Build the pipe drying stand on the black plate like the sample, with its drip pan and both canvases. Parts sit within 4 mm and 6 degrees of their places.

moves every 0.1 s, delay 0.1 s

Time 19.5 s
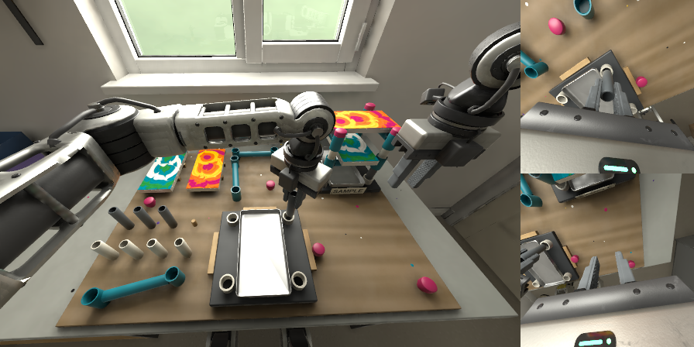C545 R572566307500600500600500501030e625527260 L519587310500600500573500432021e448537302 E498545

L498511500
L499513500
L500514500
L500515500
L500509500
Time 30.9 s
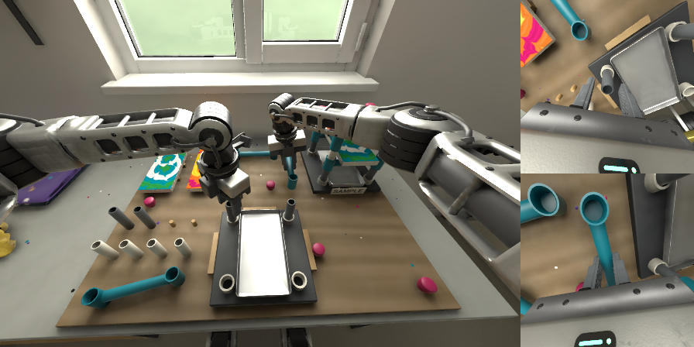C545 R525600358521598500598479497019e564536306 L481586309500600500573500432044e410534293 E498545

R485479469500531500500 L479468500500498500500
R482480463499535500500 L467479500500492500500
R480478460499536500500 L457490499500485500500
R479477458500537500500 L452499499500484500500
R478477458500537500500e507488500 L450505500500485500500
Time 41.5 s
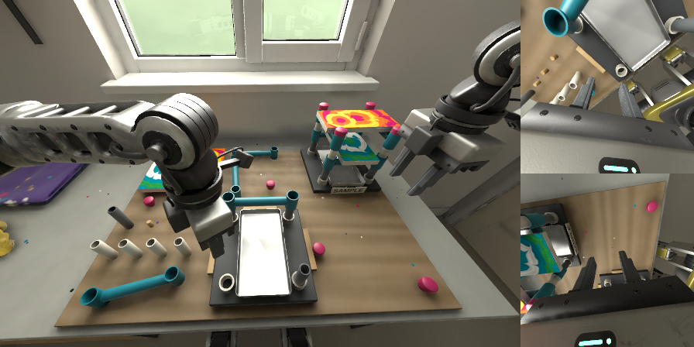C545 R572565307500600500514500401041e625526260 L472578283496600491563495423044e399532286 E498545

L448500514497477503500
L448500515497476504500e464496460
L449500517498478503500
L450500518498481502500
L450500520498482503500
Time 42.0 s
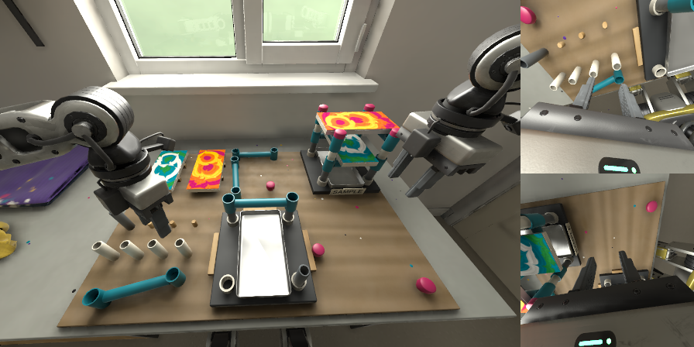C545 R572567307500600500514500401041e625527260 L443580291498599485590496456044e380533264 E498545

L451500522498481503500
L452500522498479503500
L453500522498479503500
L459505520499482502500
L468511516499485502500
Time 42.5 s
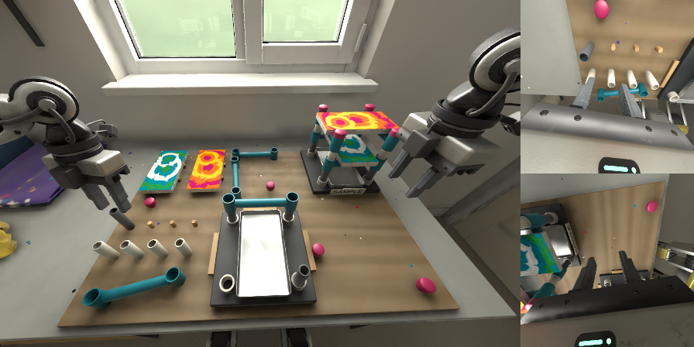C545 R572567307500600500514500401041e625527260 L417580303500598480600498493044e376533254 E498545

L481516510499491502500
L492518505
L498512502
L500504500
hold
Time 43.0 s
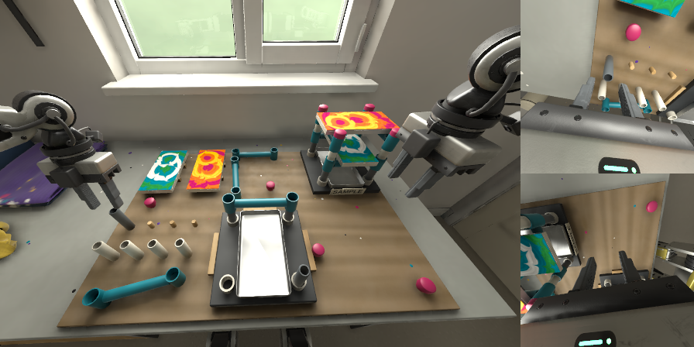C545 R572567307500600500514500401041e625527260 L409587307501598479600500504044e376534254 E498545

L501500500
hold
hold
hold
L500508500
L500517500
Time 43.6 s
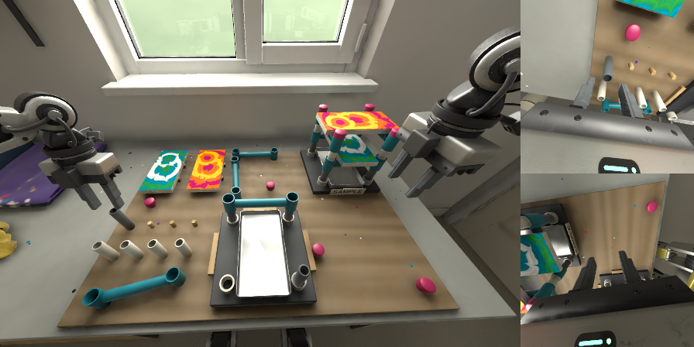C545 R572567307500600500514500401041e625527260 L409589307501598479600500504044e376535254 E498545

L500522500
L500523500
L500521500
L500517500
L500509500501500499500
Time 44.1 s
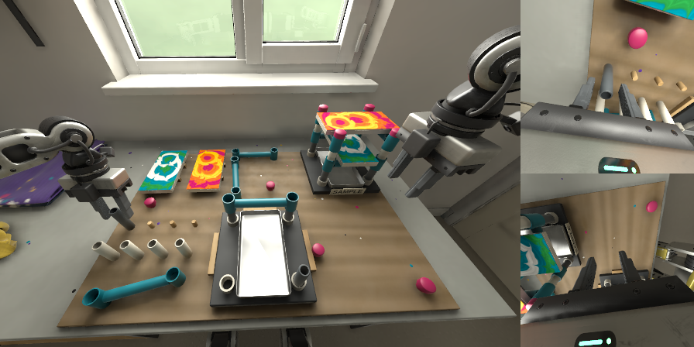C545 R572567307500600500514500401041e625527260 L409600307500598479600500504044e376538255 E498545

hold
hold
L500500500500500500460
L500500500500500500460
L500500500500500500467
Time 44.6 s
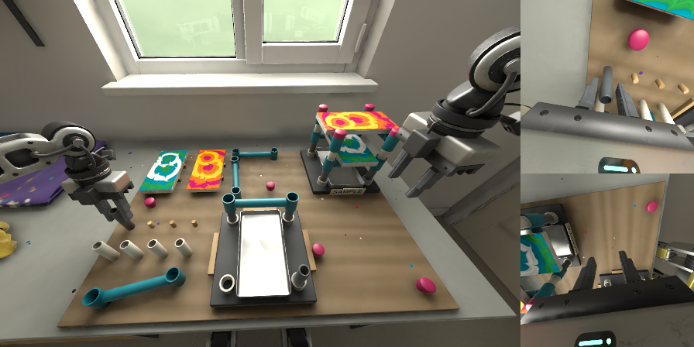C545 R572567307500600500514500401041e625527260 L409601307501598480600499504021e376538254 E498545

hold
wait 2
L500491500
L500481499
L503471498
L507465496500501501500e499488501
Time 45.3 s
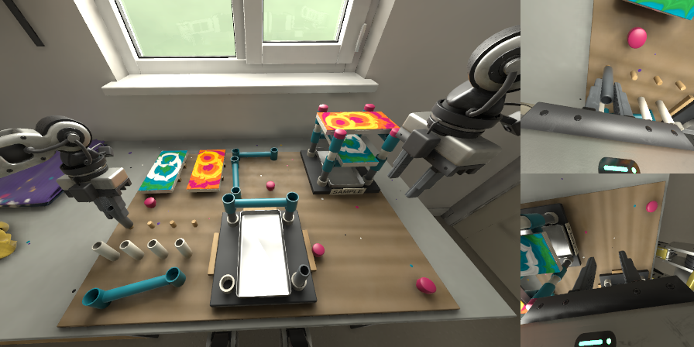C545 R572567307500600500514500401041e625527260 L409595306501598480600499504021e375536254 E498545

L517466492500508501500
L527472486499516500500
L536478482499521500500
L540481480499522500500
L542484479499522500500
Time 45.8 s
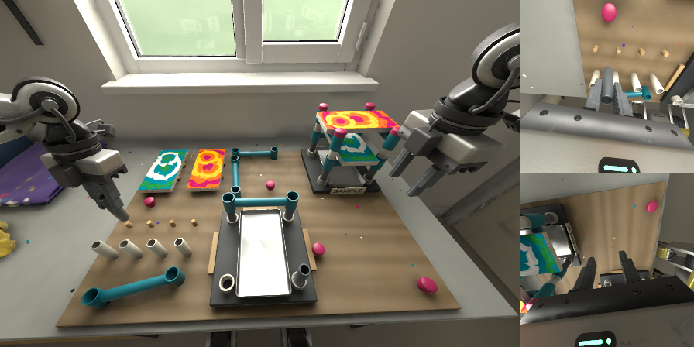C545 R572566307500600500514500401041e625527260 L423578300495598480598501478021e378531259 E498545

L543486479500522499500
L543489478500523499500
L544492478499523500500e522487532
L545497478499523500500e528482535
L545501478500523500500
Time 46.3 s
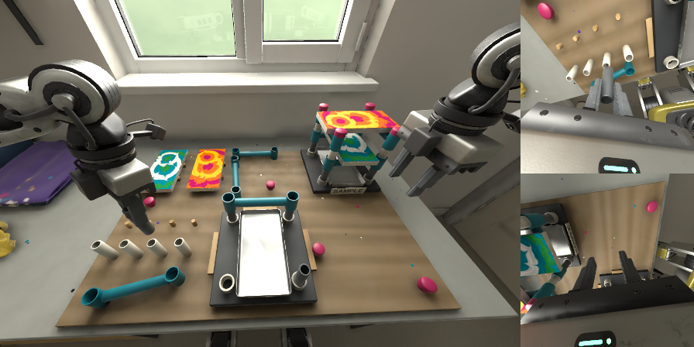C545 R572566307500600500514500401041e625526260 L447572288487598484579501439021e389525276 E498545

L544505478500522499500
L545508479499522499500e543492535
L545510479499522499500e551487532
L543512479500522500500e554496530
L536517483500518499500e548506522
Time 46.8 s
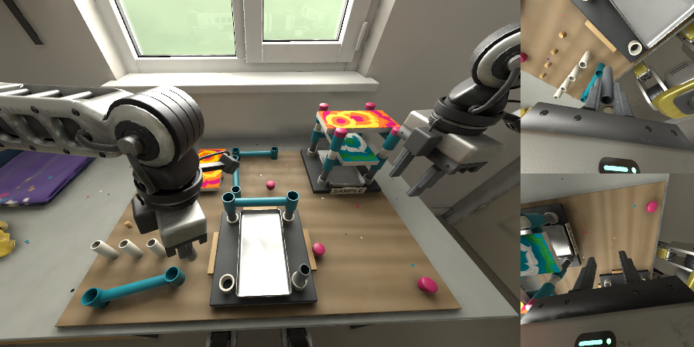C545 R572566307500600500514500401041e625526260 L472576276481598491546501411021e415522295 E498545

L527522488499514499500e537511514
L515523494499508499500
L506519498
L501511499
hold
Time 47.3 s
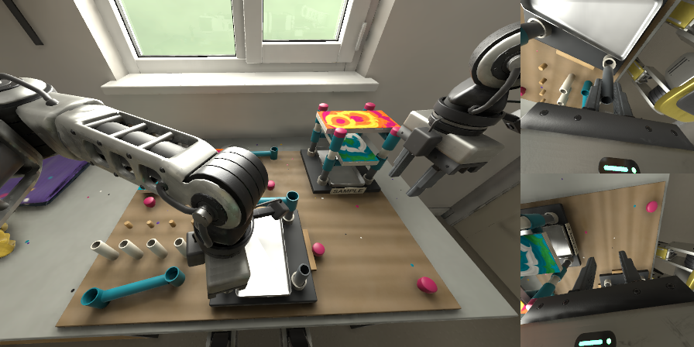C545 R572566307500600500514500401041e625527260 L482587271480598493529499404021e425528299 E498545

L500500500
hold
hold
L500504500501500501500
L501509500
L501512500
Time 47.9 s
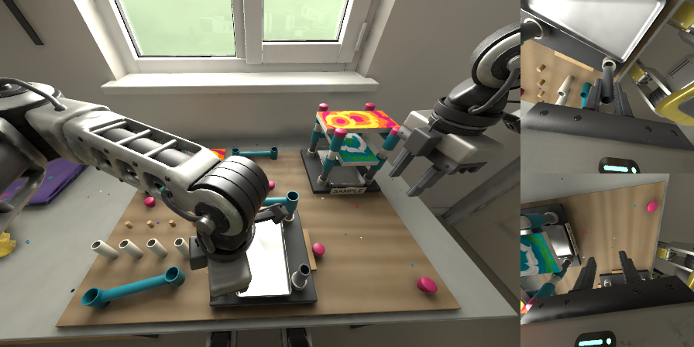C545 R572566307500600500514500401041e625527260 L482589271479598494529501404021e426529300 E498545

L500513500
L500514500
L499514500
L499509500
hold
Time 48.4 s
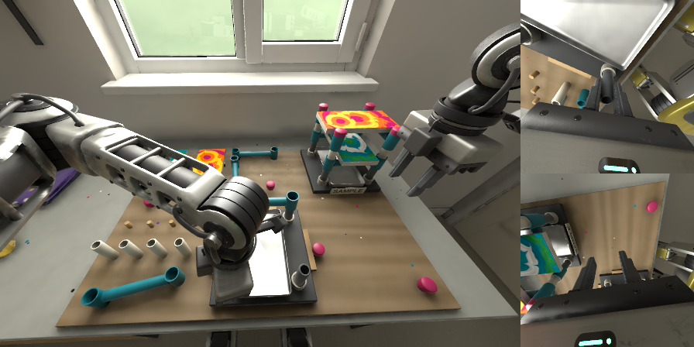C545 R572566307500600500514500401041e625527260 L483595271480598494529500404021e427533300 E498545

hold
L499502500500500501523
hold
L499501500500500500500
hold
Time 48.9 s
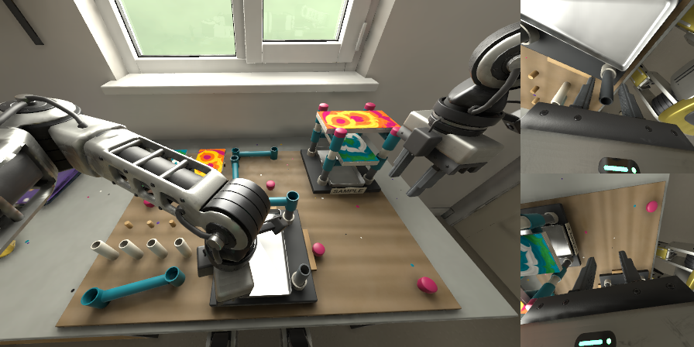C545 R572566307500600500514500401041e625527260 L482595271479598494530501404044e427533300 E498545

hold
hold
L500491500
L500480500
L500468502
L500461505500499500500
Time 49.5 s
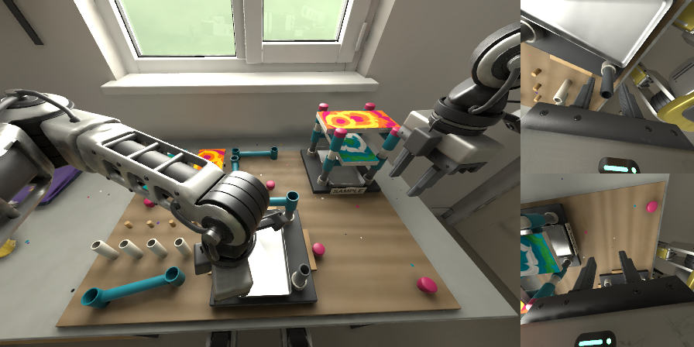C545 R572566307500600500514500401041e625527260 L482589271480598494529501404044e426528299 E498545

L500461513500497500500
L499466523501493500500
L498475534502484499500
L499484542503475498500e483490493
L499492546504474498500e485493494
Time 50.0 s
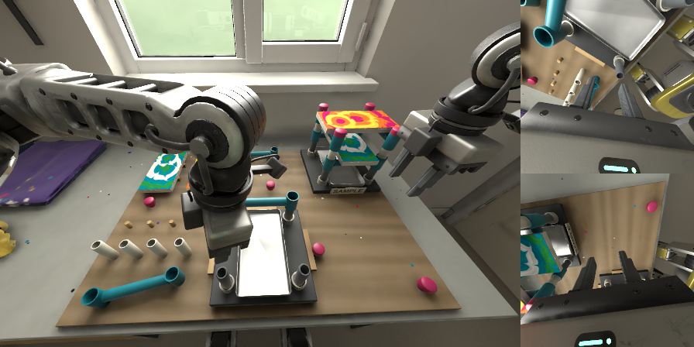C545 R572566307500600500514500401041e625527260 L482571284482598493547502412044e419519297 E498545

L498497549504475498500
L498502552504475498500
L498507553504475497500
L499512553504474497500
L498516552505473498500
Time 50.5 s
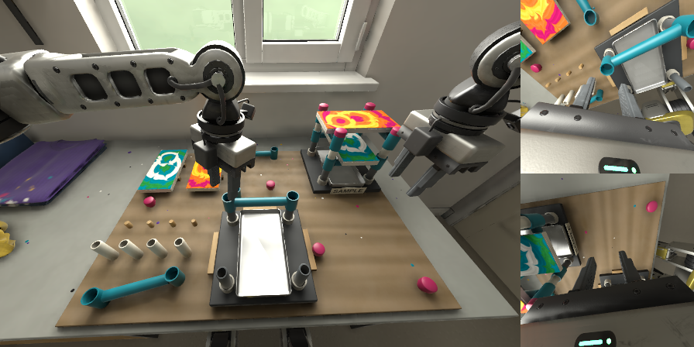C545 R572566307500600500514500401041e625527260 L481572312491599492583503445044e417521296 E498545

L499521551505474498500
L499524550504474498500
L499526549504474497500
L499527547505475497500
L499529540504479498500
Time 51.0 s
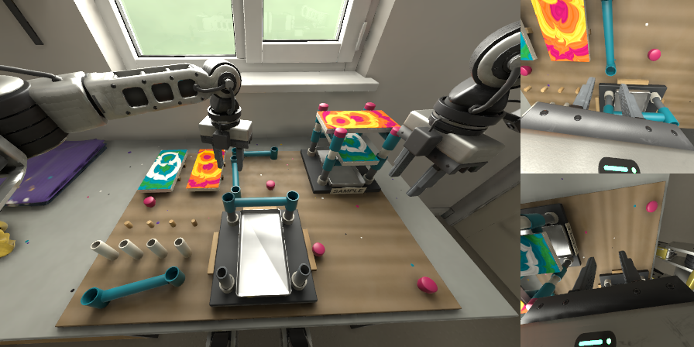C545 R572566307500600500514500401041e625527260 L479583339498600496600502493044e423528299 E498545

L500529531503483499500
L501527518502490499500
L501523507
L501513502
L501504500
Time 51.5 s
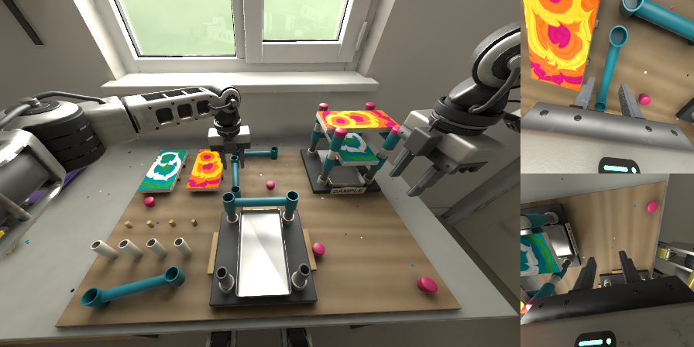C545 R572566307500600500514500401041e625527260 L479597351500600499599500514044e429535300 E498545

hold
hold
hold
L501507500
L500515500
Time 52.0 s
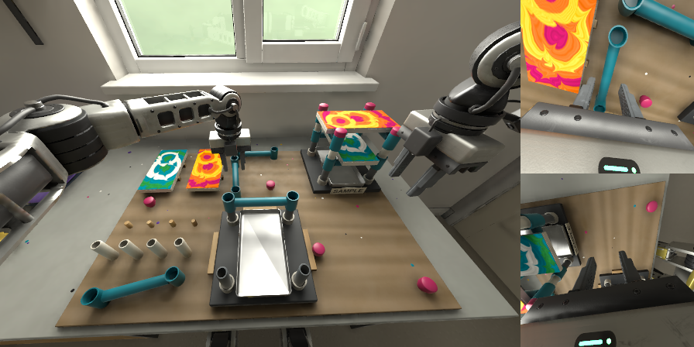C545 R572566307500600500514500401041e625527260 L479599351500600500599500514044e429536300 E498545

L500520500
L500521500501500500500
L500519499
L500515499
L500508500
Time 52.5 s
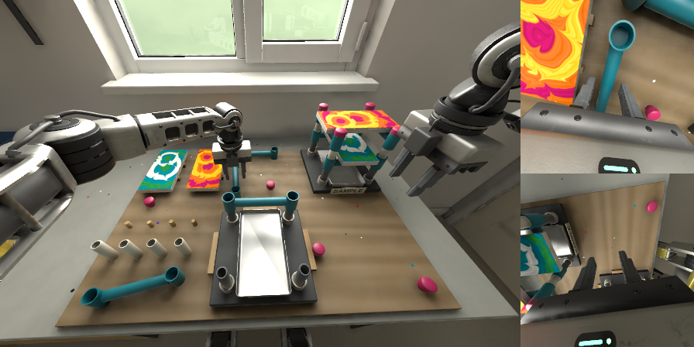C545 R572566307500600500514500401041e625527260 L479609351500600500599500514044e430541300 E498545

L500502500
hold
L500500500500500500460
L500500500500500501460
L500500500500500500464
L500500500500500500500
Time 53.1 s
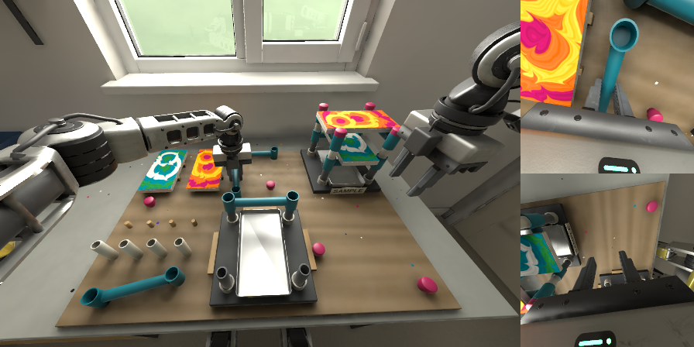C545 R572566307500600500514500401041e625527260 L479610351499600500599501514020e430541300 E498545

hold
hold
L500491500
L500479500
L500466501e496479501
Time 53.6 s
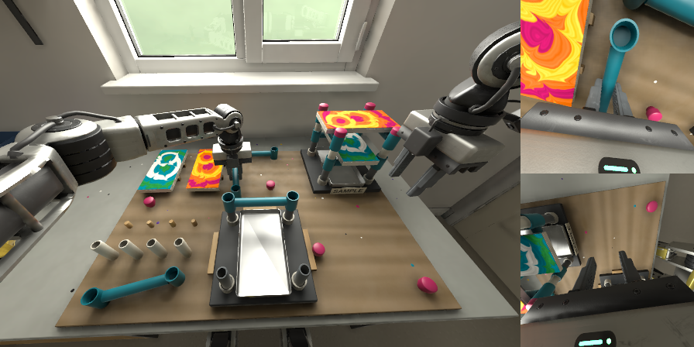C545 R572566307500600500514500401041e625527260 L479605351500600501599500514020e429539300 E498545

L500457500
L501451499
L502450496500501500500
L505454486500507500500
L509462475499515500500
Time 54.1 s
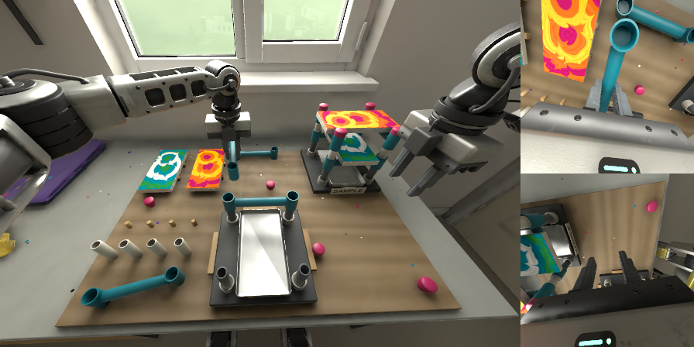C545 R572566307500600500514500401041e625527260 L480580348500600501600500509020e426525299 E498545

L513476464499524500500
L517488456500530500500
L517495452500531500500
L516498450499529500500
L515500450499530500500
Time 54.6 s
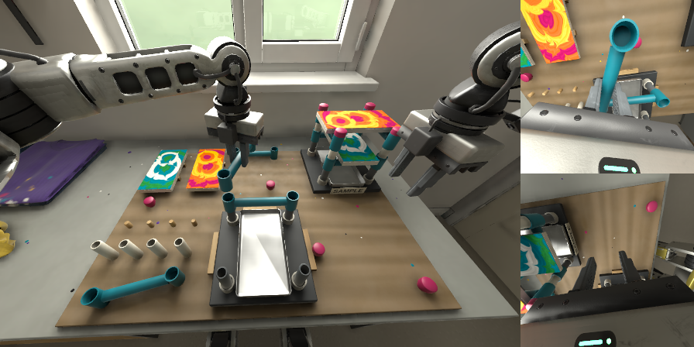C545 R572566307500600500514500401041e625527260 L488572324500600501591501458020e421522298 E498545

L514500450499532500500
L513500450499532500500
L513500449499531500500
L512500448499530500500e510497503
L511500449499530500500e514495503
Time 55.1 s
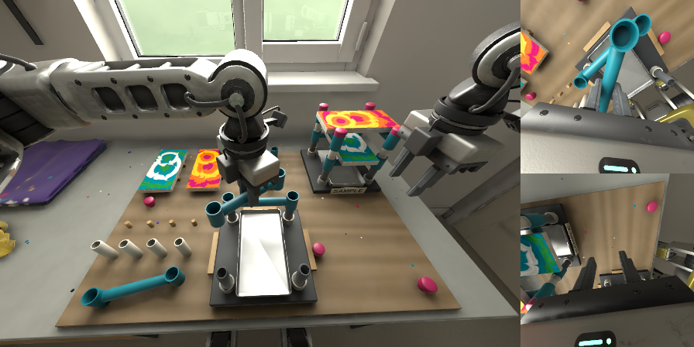C545 R572566307500600500514500401041e625527260 L496573296500600500551500414020e424522298 E498545

L512500450500530500500
L511501452499529500500
L508506462499523500500
L506513474499515500500
L504518486500508500500
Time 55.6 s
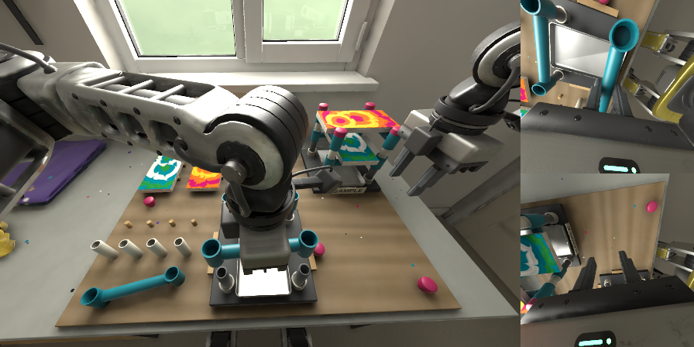C545 R572566307500600500514500401041e625526260 L501575273500600500506500400020e434522301 E498545

L502518494
L500511498
hold
hold
L500500500
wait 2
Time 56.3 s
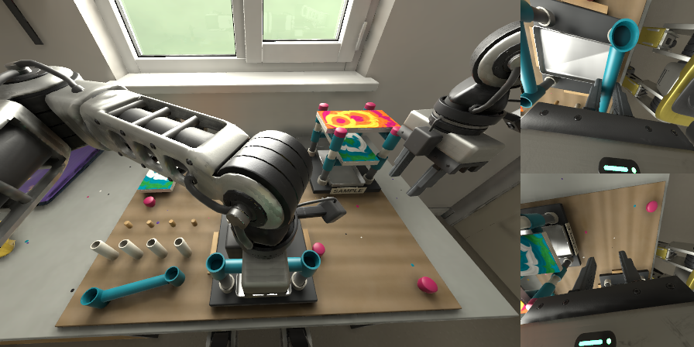C545 R572566307500600500514500401041e625527260 L501580272500600500504500400020e436525301 E498545

L501504500499499500500
L501508501
L501511501499500499500
L500512500
L499514500
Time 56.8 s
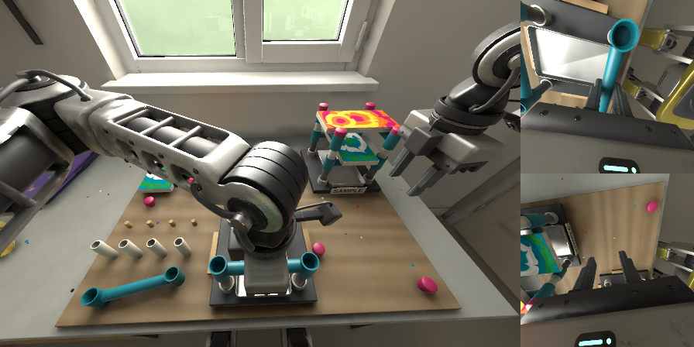C545 R572566307500600500514500401041e625527260 L502585272501600499504499400020e435528301 E498545

L500514500
L500509500
hold
hold
L500502499500500500522
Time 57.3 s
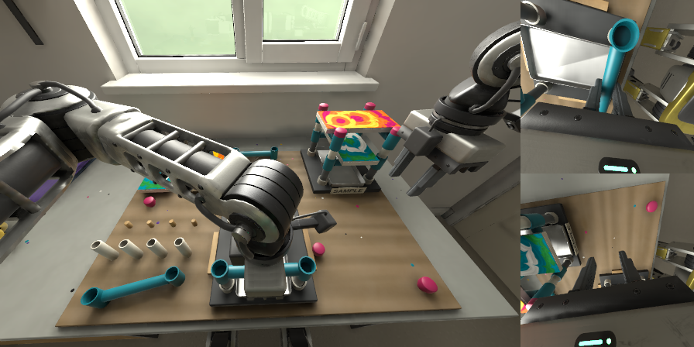C545 R572566307500600500514500401041e625527260 L502588272501600499504499400020e435530301 E498545

hold
hold
hold
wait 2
L500490501
L499479502
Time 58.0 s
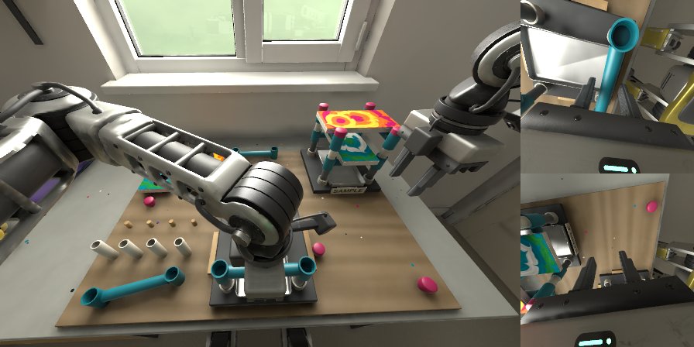C545 R572566307500600500514500401041e625527260 L502588272501600499504499400042e435529301 E498545

L496468505
L491461510500498500500
L482465521502491499500
L473474530504484497540
L467486535504481496540
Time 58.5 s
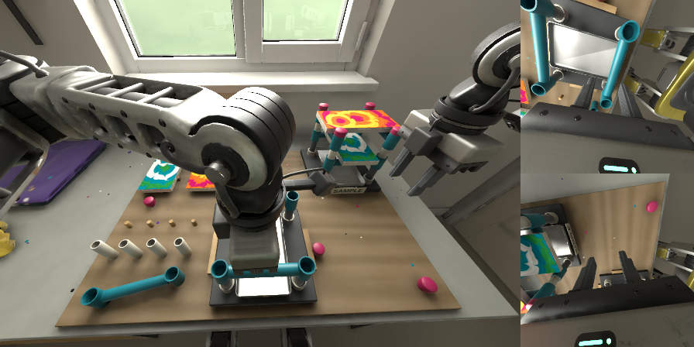C545 R572566307500600500514500401041e625527260 L495571279502600502514501401043e422520298 E498545

L466494538504481496540e451499480
L465498539504481497527
L464498539504481497500
L464499540505482497500
L464500540505482497500
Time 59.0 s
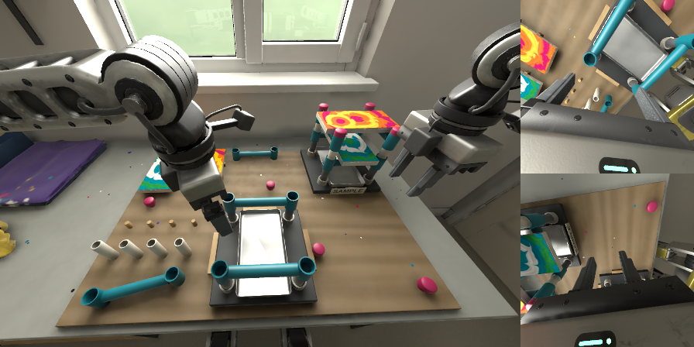C545 R572566307500600500514500401041e625527260 L476568300507599511549506413110e399522285 E498545

L464502539504481497500
L465504539504482496500
L465507539505482496500
L464510539505481497500
L465512538504481497500
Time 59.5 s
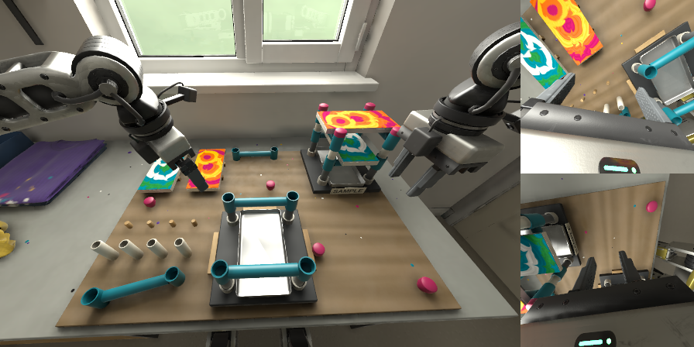C545 R572566307500600500514500401041e625527260 L456570322509597522576508436110e388527275 E498545

L465514537504481496500
L465516537505481496500e494505492
L466517537505482497500
L466518537504482497500
L466518537504482497500
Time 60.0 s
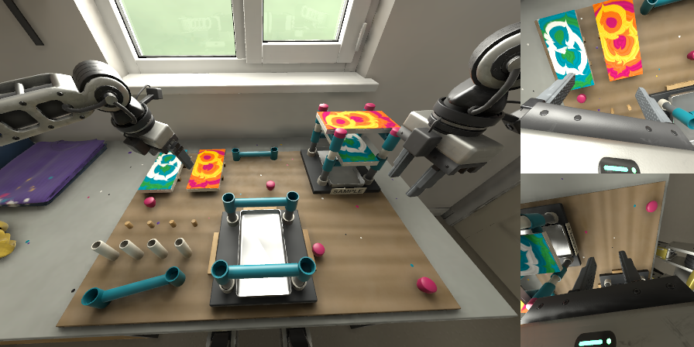C545 R572566307500600500514500401041e625527260 L436579342505595532594506468110e385532272 E498545

L466517536505482497500
L467518535505482496500
L472521531504484497500
L478523525503487498500
L488522515502493499500
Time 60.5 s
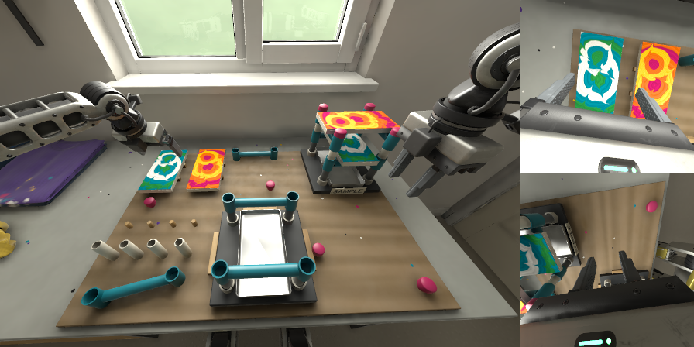C545 R572566307500600500514500401041e625527260 L418590361499592539600501500110e388537275 E498545

L497519506
L501512501501500500500
hold
hold
hold
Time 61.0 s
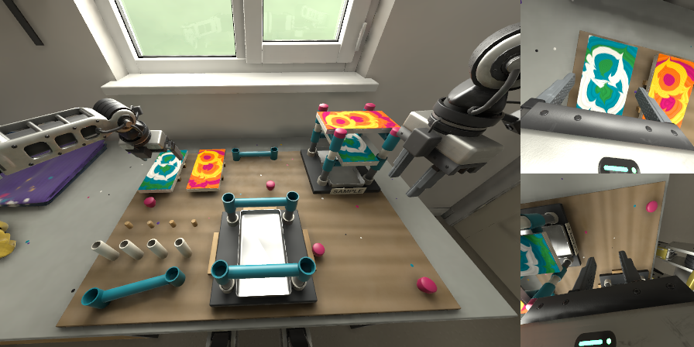C545 R572566307500600500514500401041e625527260 L416597363498591541600500504110e388539275 E498545

hold
L500507500
L499514500
L500519500
L500520500500500499500
L500518500
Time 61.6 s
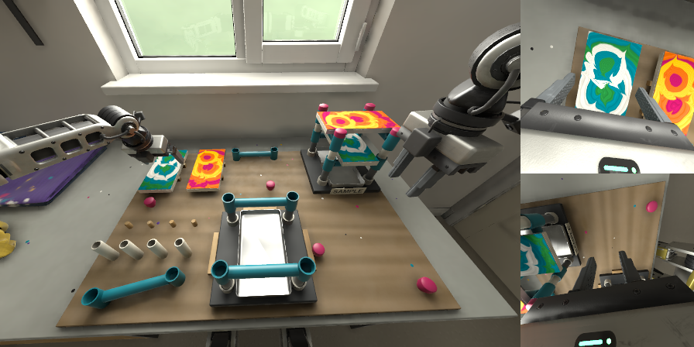C545 R572566307500600500514500401041e625527260 L416603363498591541600500504110e389542275 E498545

L499514500
L500508500
hold
L500500500
L500500500500500500487
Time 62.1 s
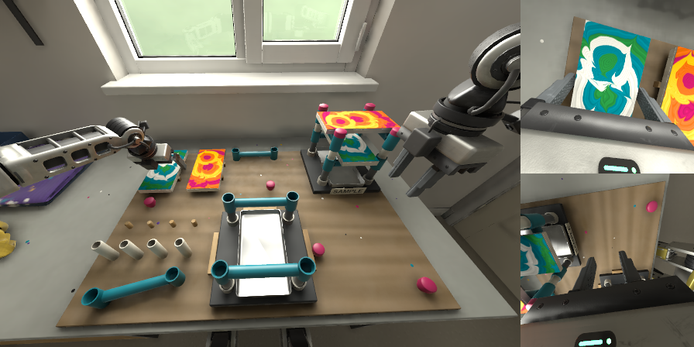C545 R572566307500600500514500401041e625527260 L416608363499591541600500504110e390544276 E498545

hold
hold
hold
hold
L500500500500500500497
hold
